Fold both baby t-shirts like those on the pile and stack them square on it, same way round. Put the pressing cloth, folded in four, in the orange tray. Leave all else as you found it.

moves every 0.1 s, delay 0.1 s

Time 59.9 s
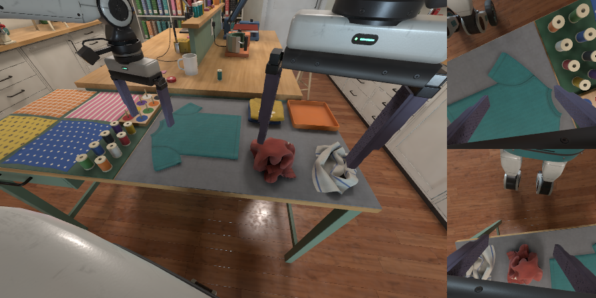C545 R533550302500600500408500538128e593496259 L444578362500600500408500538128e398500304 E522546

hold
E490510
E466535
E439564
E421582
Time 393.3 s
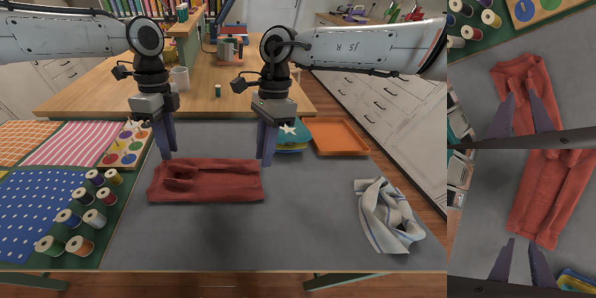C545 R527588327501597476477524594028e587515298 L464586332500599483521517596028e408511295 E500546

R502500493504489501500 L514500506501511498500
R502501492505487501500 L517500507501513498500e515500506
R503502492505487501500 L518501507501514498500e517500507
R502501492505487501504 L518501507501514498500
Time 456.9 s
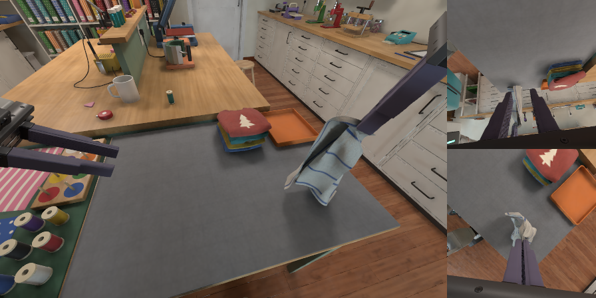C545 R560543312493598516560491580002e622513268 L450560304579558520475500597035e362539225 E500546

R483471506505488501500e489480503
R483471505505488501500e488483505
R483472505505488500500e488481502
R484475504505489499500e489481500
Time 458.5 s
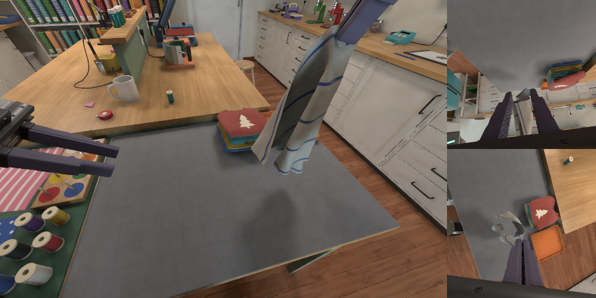C545 R536511317485593534516468593002e605490272 L450560304579558520475500597035e362539225 E500546

R472477503506490499500
R471478503507490498500
R470478503507489498500
R469479503507489499500
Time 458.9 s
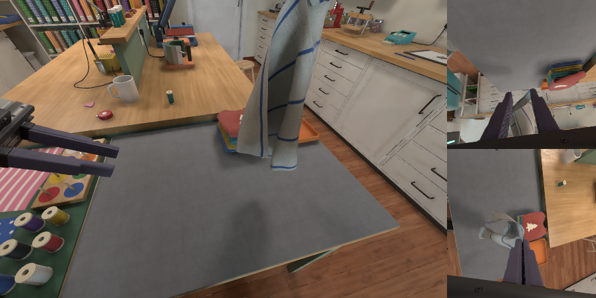C545 R523501319481590540500459591002e594484274 L450560304579558520475500597035e362539225 E500546

R469480502507490499500
R472482502506491499500
R474484502505491499500e480490498
R477487502505493499500e483491498
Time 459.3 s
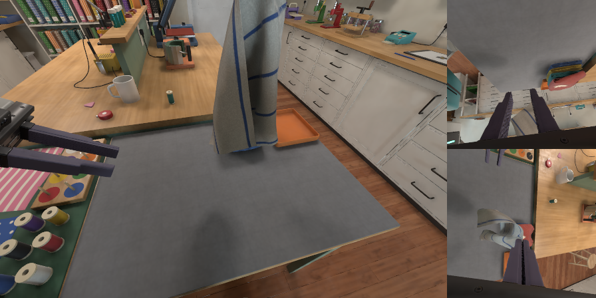C545 R510493319477586545486452586002e584479275 L450560304579558520475500597035e362539225 E500546

R480489501504494499500e485494500
R483491501503495500500
R487494501503496500500
R493497501
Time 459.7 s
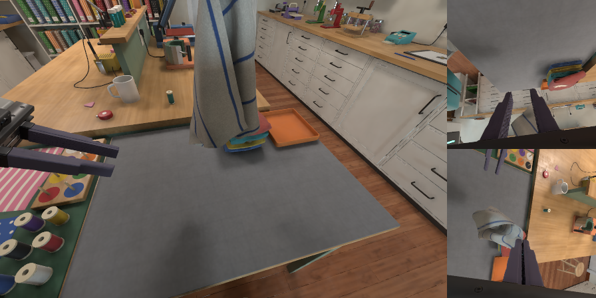C545 R503489320474584547479448583002e579477275 L450560304579558520475500597035e362539225 E500546

hold
hold
R501500500
hold
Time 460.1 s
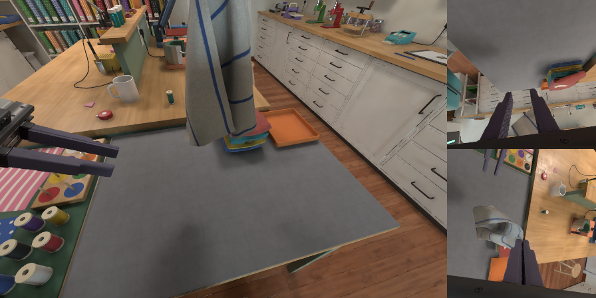C545 R502489320474584548479447582002e578477275 L450560304579557520475500597035e362539225 E500546

hold
hold
hold
hold
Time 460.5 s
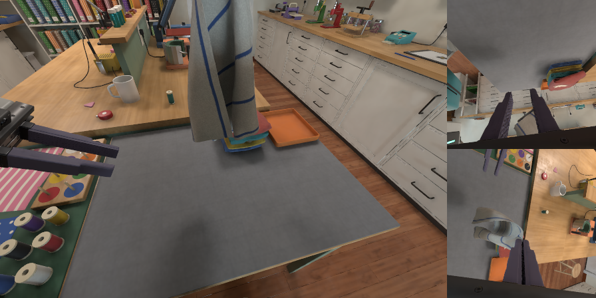C545 R502489320474584548479447582002e578477275 L450560304579557520475500597035e362539225 E500546

hold
hold
hold
hold
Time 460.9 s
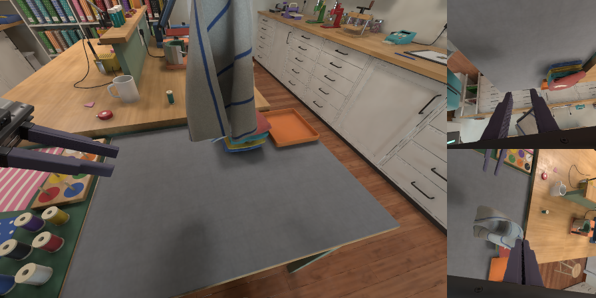C545 R502489320474584548479447582002e578477275 L450560304579557520475500597035e362539225 E500546

hold
hold
hold
hold
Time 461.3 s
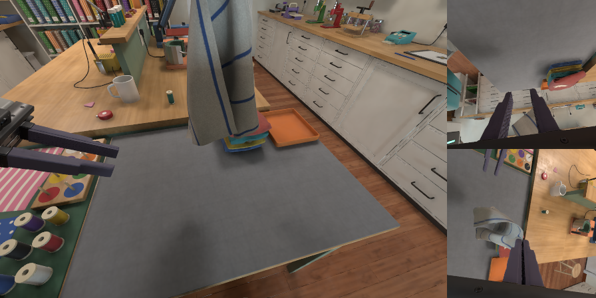C545 R502489320474584548479447582002e578477275 L450560304579557520475500597035e362539225 E500546

hold
hold
hold
hold
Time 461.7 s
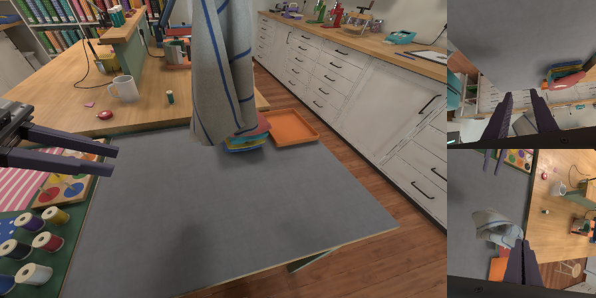C545 R502489320474584548479447582002e578477275 L450560304579557520475500597035e362539225 E500546

hold
hold
hold
hold
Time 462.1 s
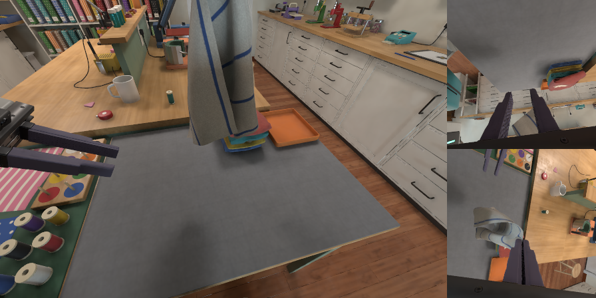C545 R502489320474584548479447582002e578477275 L450560304579557520475500597035e362539225 E500546

hold
hold
hold
hold
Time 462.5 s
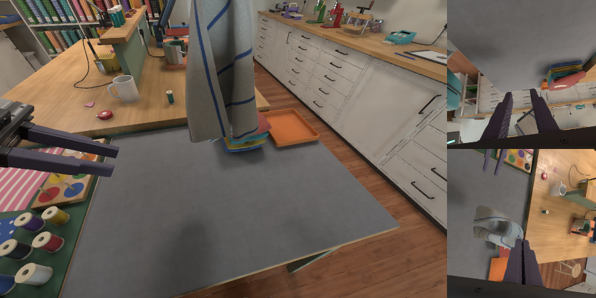C545 R502489320474584548479447582002e578477275 L450560304579557520475500597035e362539225 E500546

hold
hold
hold
hold
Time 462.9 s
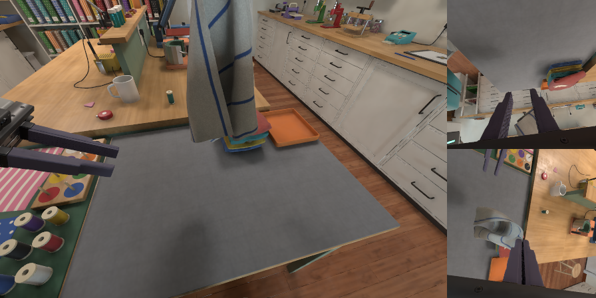C545 R502489320474584548479447582002e578477275 L450560304579557520475500597035e362539225 E500546

hold
hold
hold
hold
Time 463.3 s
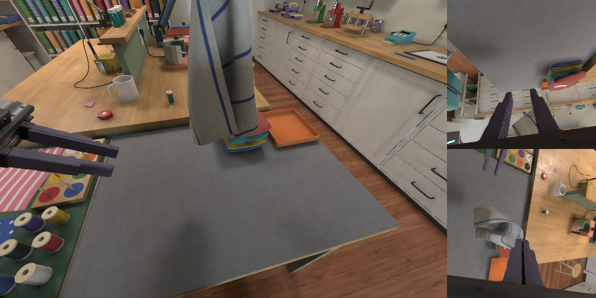C545 R502489320474584548479447582002e578477275 L450560304579557520475500597035e362539225 E500546

hold
hold
hold
hold
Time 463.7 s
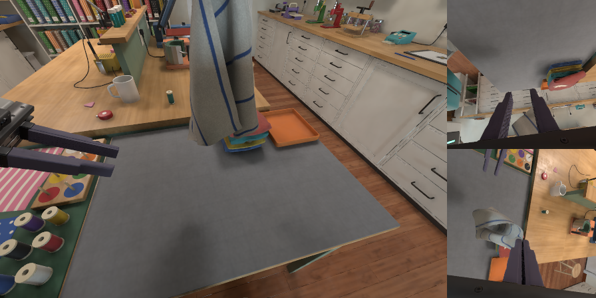C545 R502489320474584548479447582002e578477275 L450560304579557520475500597035e362539225 E500546

hold
hold
hold
hold
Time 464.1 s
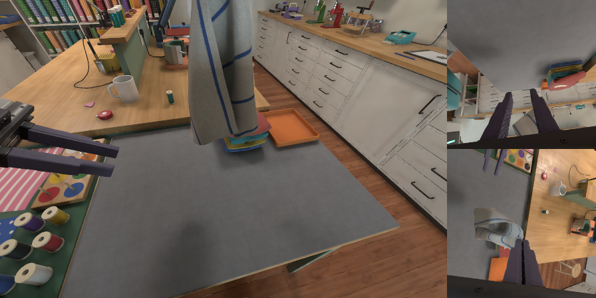C545 R502489320474584548479447582002e578477275 L450560304579557520475500597035e362539225 E500546

hold
hold
hold
hold
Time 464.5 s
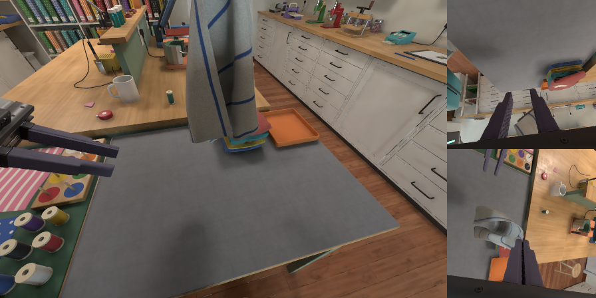C545 R502489320474584548479447582002e578477275 L450560304579557520475500597035e362539225 E500546

hold
R500500500499501501500
R501500500499503501500
R502501501499505502500
R501501501498507503500
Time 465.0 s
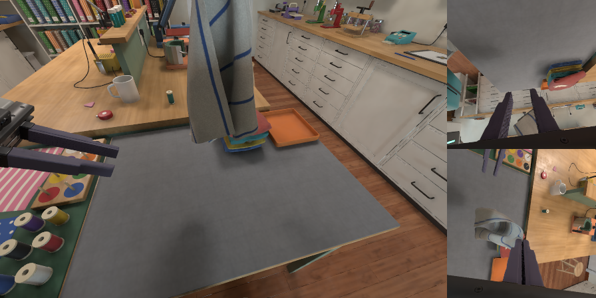C545 R503489320475584547484448584002e579477274 L450560304579557520475500597035e362539225 E500546

R502501501497508504500
R502501500497508504500
R503501501497510504500
R503501501497511505500
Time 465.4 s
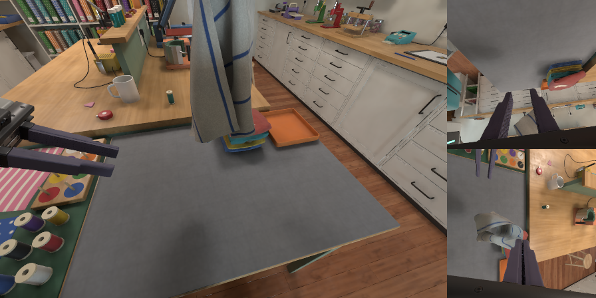C545 R504489320476585547498451587002e579477274 L450560304579557520475500597035e362539225 E500546

R502501501497512505500
R503501501497512505500
R503502501496512506500
R503502501496512506500
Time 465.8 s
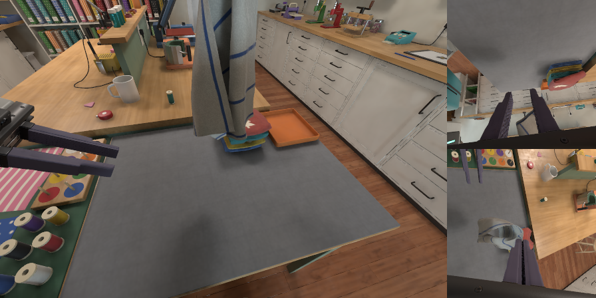C545 R505490321477585547518457588002e579476274 L450560304579557520475500597035e362539225 E500546

R503501501496512505500
R503501501496512505500
R503502501497512506500
R503501501497512506500
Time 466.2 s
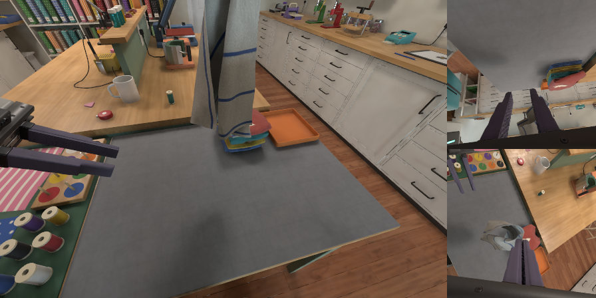C545 R506491321478586546538464585002e580476273 L450560304579557520475500597035e362539225 E500546

R503501501496512505500
R503502501496512505500
R502502501496512505500
R503501501496512506500
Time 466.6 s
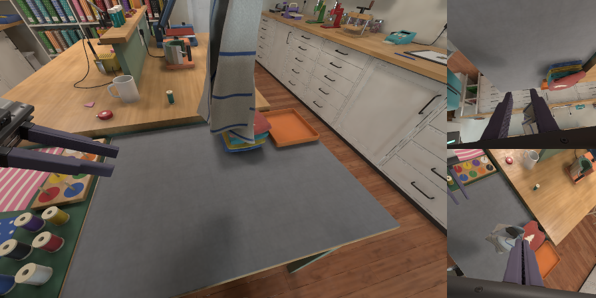C545 R507491322480587545556473579002e579476273 L450560304579557520475500597035e362539225 E500546

R503501501497512506500
R503501501497512505500
R503502501496512505500e500497496
R503502501496512505500
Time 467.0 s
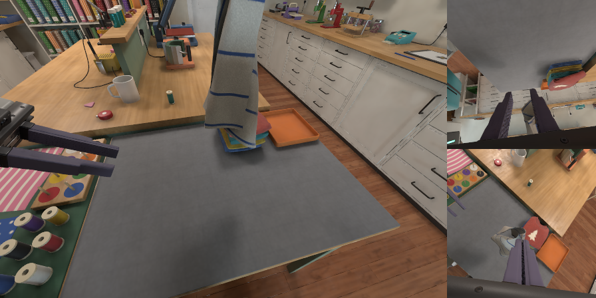C545 R509492322481588543571482568002e580475272 L450560304579557520475500597035e362539225 E500546

R503501501497512506500
R503501501497512506500
R503501501496512505500
R502501501496511505500
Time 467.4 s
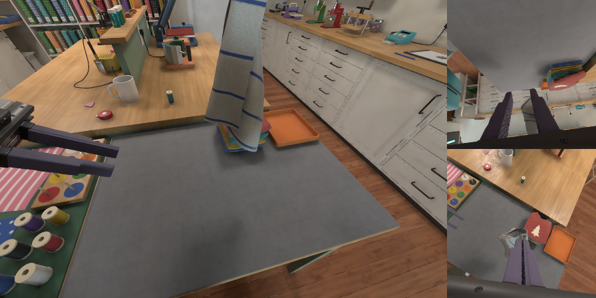C545 R510492323481589542584492554002e580475271 L450560304579557520475500597035e362539225 E500546

R501501500498507503500
hold
R500500500500500500500
hold
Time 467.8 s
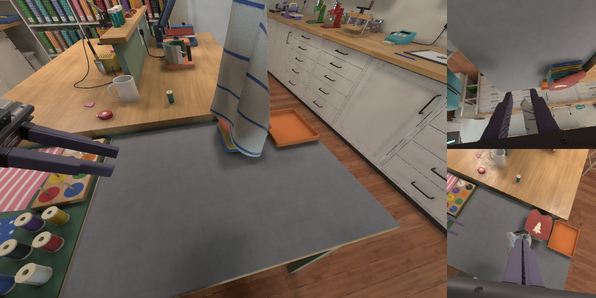C545 R510493323481589542587495549002e581475271 L450560304579557520475500597035e362539225 E500546

hold
R501501500498505502500
R503502500497510505500
R503502501497512506500
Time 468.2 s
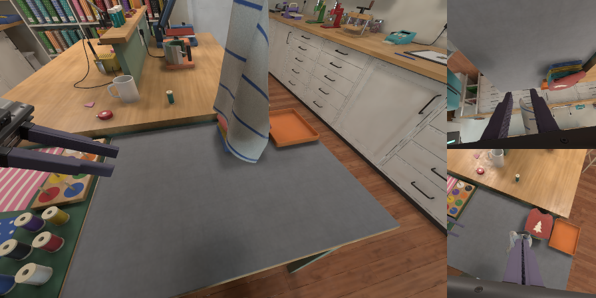C545 R511493323481589541590500543002e581475271 L450560304579557520475500597035e362539225 E500546

R503501501496512505500
R502501501496512505500
R502502501496512505500
R503501501496512506500
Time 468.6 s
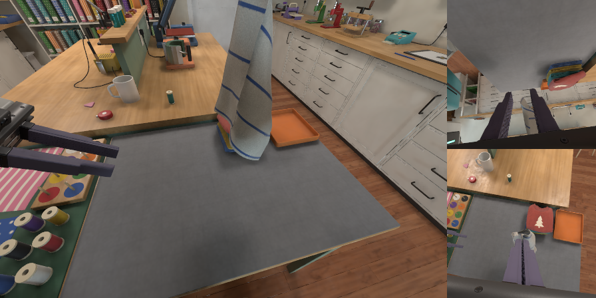C545 R512494323481590539596509525002e581475270 L450560304579557520475500597035e362539225 E500546

R503501501497512506500
R503501501497512505500
R503501500496511505500
R502501500496511505500
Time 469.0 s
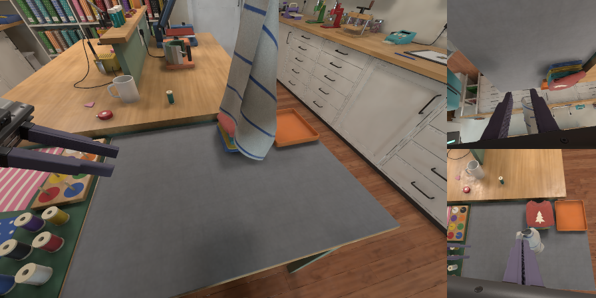C545 R513494324480591538598518507002e582475270 L450560304579557520475500597035e362539225 E500546

R502502501497510504500
R502501501498508503500
R501500501498507503500
R501500500498506503500
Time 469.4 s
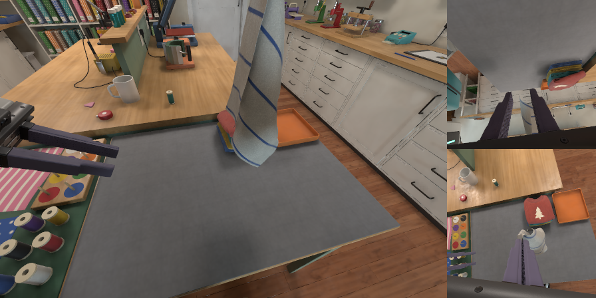C545 R514495324480591537597524493002e583475270 L450560304579557520475500597035e362539225 E500546

R501501500499504502500
R501501500500502501500
hold
hold
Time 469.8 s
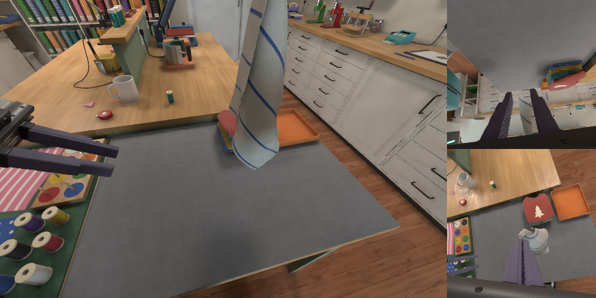C545 R514495324480591537596526489002e583475270 L450560304579557520475500597035e362539225 E500546

hold
hold
hold
hold
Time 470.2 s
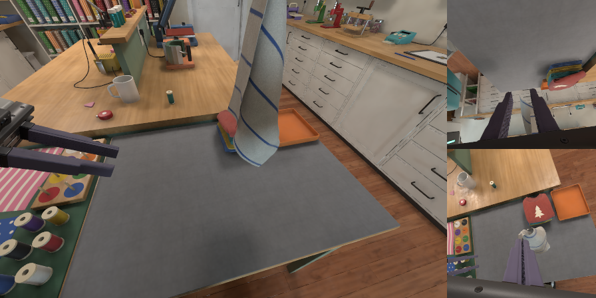C545 R514495324480591537596526489002e583475269 L450560304579557520475500597035e362539225 E500546

hold
hold
hold
hold
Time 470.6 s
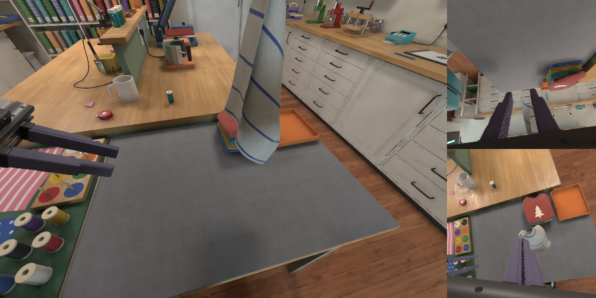C545 R514495324480591537596526490002e583475270 L450560304579557520475500597035e362539225 E500546

hold
hold
hold
hold
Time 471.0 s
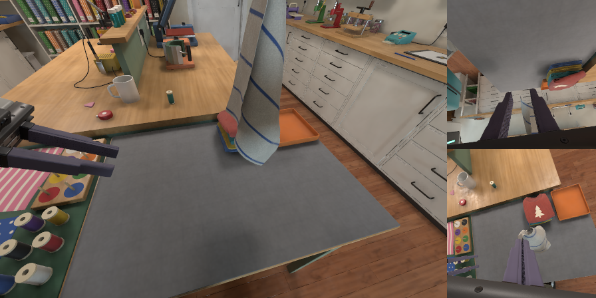C545 R514495324480591537596526490002e583475270 L450560304579557520475500597035e362539225 E500546

hold
hold
hold
hold
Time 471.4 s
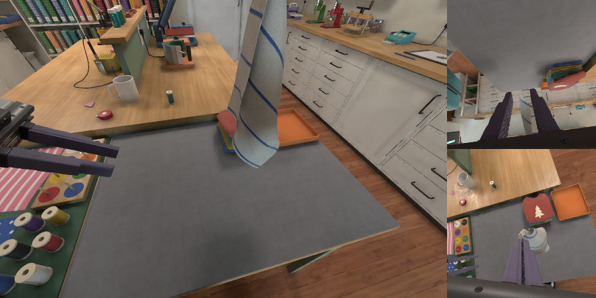C545 R514495324480591537596526490002e583475270 L450560304579557520475500597035e362539225 E500546

hold
hold
L505498504500501499500
L511496509500502498500
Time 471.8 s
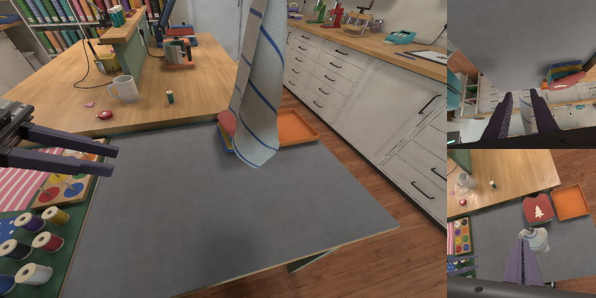C545 R514495324480591537596526490002e583475270 L450559304580557520476500597035e362538227 E500546

L516495515500504497500
L520493518501505496500
L523492520501506495500
L523491521501506495500
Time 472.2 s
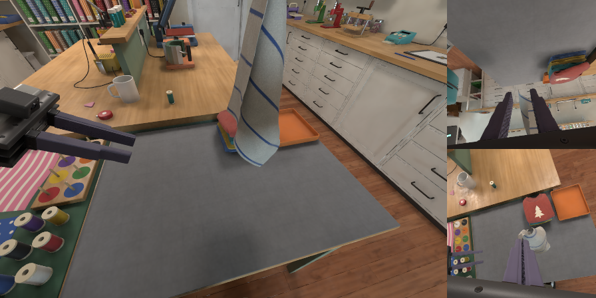C545 R514495324480591537596526490002e583475270 L459557312584552514483501599035e363534240 E500546

L523491521500505495500
L524491521500505495500
L524491521501505495500
L523491521501506495500
